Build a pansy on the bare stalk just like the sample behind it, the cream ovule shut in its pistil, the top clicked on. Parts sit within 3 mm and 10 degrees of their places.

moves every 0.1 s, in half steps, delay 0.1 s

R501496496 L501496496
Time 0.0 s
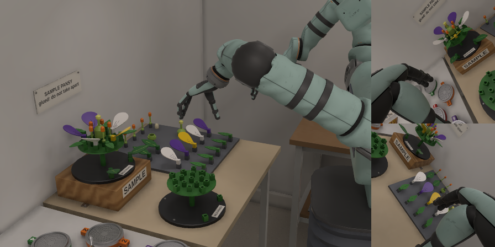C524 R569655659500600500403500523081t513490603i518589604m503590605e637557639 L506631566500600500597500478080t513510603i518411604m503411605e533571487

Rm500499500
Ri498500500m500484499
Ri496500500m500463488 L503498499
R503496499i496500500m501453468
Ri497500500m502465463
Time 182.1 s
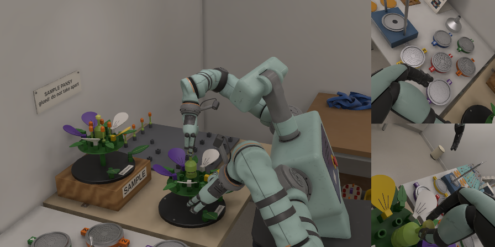C524 R500675595497600496482496402006t513526604i513552606m505537558e528647687 L507658511483548586564438546080t513510603i518411604m503411605e565681456

R501512503
hold
R504498501
hold
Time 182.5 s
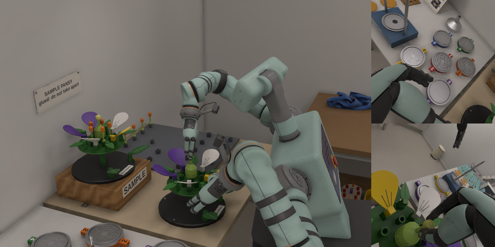C524 R500677595497600496482496402006t513526604i513552606m505537558e528648687 L507658511483548586564438546080t513510603i518411604m503411605e565681456

hold
Rt501502499i500497499
Rt500499500i500499500
Ri500501500
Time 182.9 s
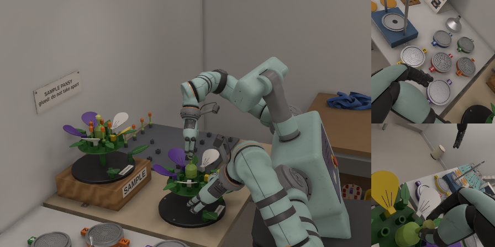C524 R500677595497600496482496402008t513524604i513553606m505537558e528648687 L507658511483548586564438546080t513510603i518411604m503411605e565681456

Rt500499500i500502500
Rt500498500i500503500
Rt500497500i500503500
Rt500495500i500506500m500500502
Rt500497500
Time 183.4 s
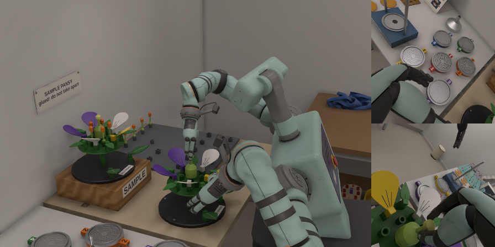C524 R500677595497600496482496402012t513522604i513556606m505537558e528648687 L507658511483548586564438546080t513510603i518411604m503411605e565681456

Ri499503500
Rm500500502
R502492501
R502482501
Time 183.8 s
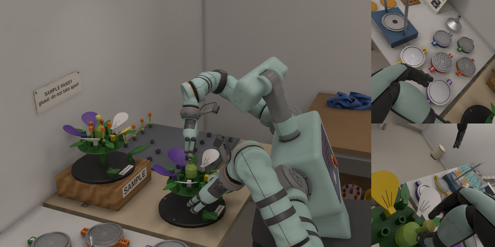C524 R500677595497600496482496402016t512520604i512559606m505537561e528648687 L507658511483548586564438546080t513510603i518411604m503411605e565681456

R500476500m500500501
R499476502m500500501
R501482503
Rm500500501
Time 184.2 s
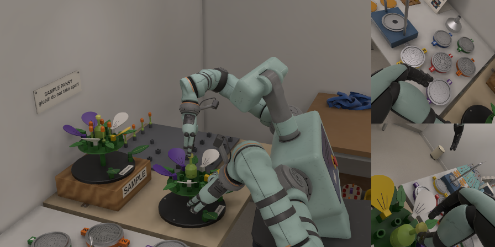C524 R499673595497600496482496402016t512520604i512559606m505537562e528646686 L507658511483548586564438546080t513510603i518411604m503411605e565681456

R502496501
hold
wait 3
R502498505
hold
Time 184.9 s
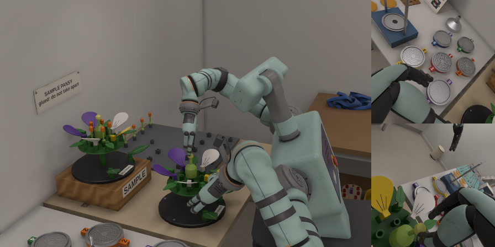C524 R499673595497600496482496402016t512520604i512559606m505537562e528646686 L507658511483548586564438546080t513510603i518411604m503411605e565681456

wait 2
Rt500505500i500493499
hold
Rt500505500i501493500
Rt500504500i501495500
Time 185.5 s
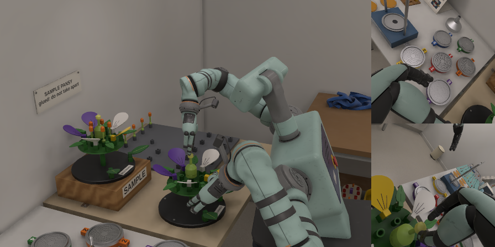C524 R499673595497600496482496402009t513524604i513554605m505537562e528646686 L507658511483548586564438546080t513510603i518411604m503411605e565681456

Rt500504500i500495500
Rt500504500i500494500
Rt500504500i500495500
Rt500504500i501494500
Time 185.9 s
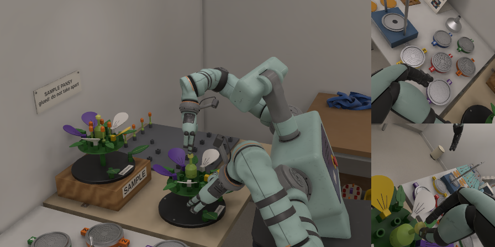C524 R499673595497600496482496402001t513528604i513548606m505537562e528646686 L507658511483548586564438546080t513510603i518411604m503411605e565681456

Rt500504500i501495499
Rt500505500
R504500501t500505500
R504508501
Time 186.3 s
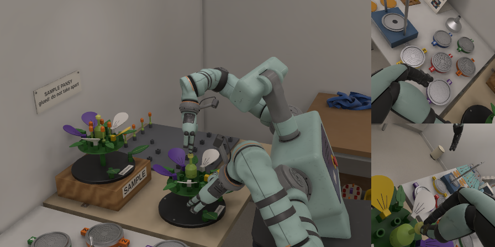C524 R499673595497600496482496402000t513532605i514543605m505537562e528646686 L507658511483548586564438546080t513510603i518411604m503411605e565681456

R502512501t500504498i500496499m500500499
R502512501t501506498i501493498m500500498
R501518503t501507497i501492497m500500497
R501522503
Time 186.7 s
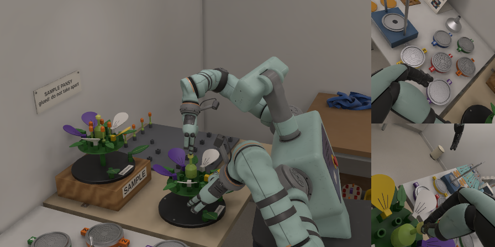C524 R500674595496600496482495402000t512533605i514542605m505537561e528647687 L507658511483548586564438546080t513510603i518411604m503411605e565681456

R501524503m500500497
R499528504
hold
hold
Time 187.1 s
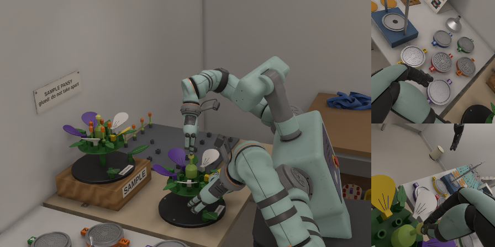C524 R500674595496600495482495402000t512533604i514542605m505537558e528648687 L507658511483548586564438546080t513510603i518411604m503411605e565681456

R499524504
R499514504
R501502504
R501492503
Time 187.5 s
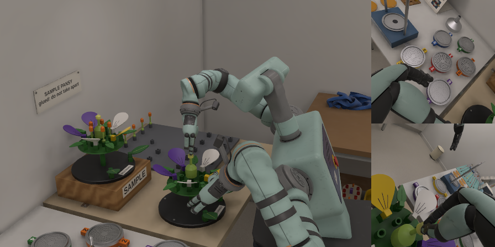C524 R499674595497600496482495402000t512533604i514542605m505537558e528647686 L506658511483548586564438546080t513510603i518411604m503411605e565681456

R504486501
hold
Rt501508497i501492497m500500499
Rt501510497
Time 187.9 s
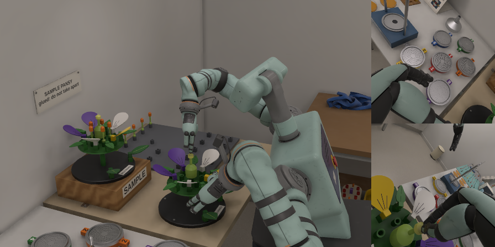C524 R500672595497600496482496402000t513534604i514542605m505537557e528646686 L507658511483548586564438546080t513510603i518411604m503411605e565681456

Rt501511496i502490496m500500498
Rt501508497i501493497m500500499
Rt501498500i500503500m500500502
Rt501488501i499515501m500500505
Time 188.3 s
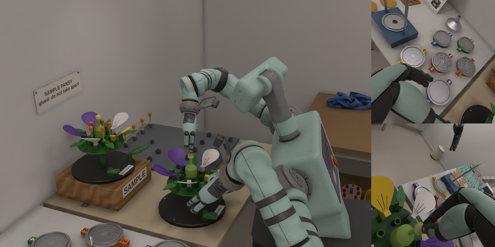C524 R499673595497600496482496402000t512534604i514543605m505537556e528646686 L507658511483548586564438546080t513510603i518411604m503411605e565681456

Rt501485500i499518500m500500505
Rt500487500i499514500m500500502
Rm500500502
hold
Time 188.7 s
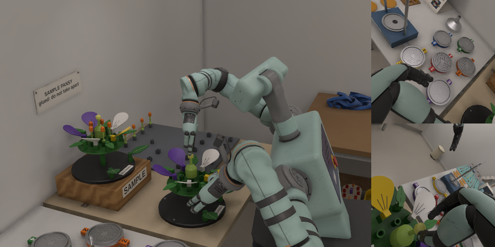C524 R499673595497600496482496402016t513519604i513559605m505537561e528646686 L507658511483548586564438546080t513510603i518411604m503411605e565681456

Rt500499500
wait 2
R502502501
R502512501
R504520501
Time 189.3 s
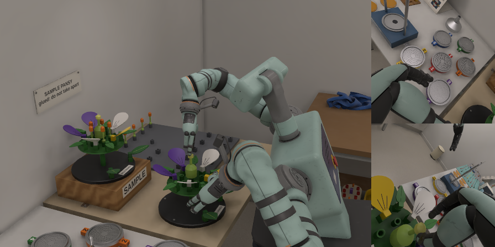C524 R499673595497600496482496402017t513518604i513560605m505537562e528647686 L507658511483548586564438546080t513510603i518411604m503411605e565681456

R504520501e499510504
R504514501e501502503
R504506501e498504499
hold
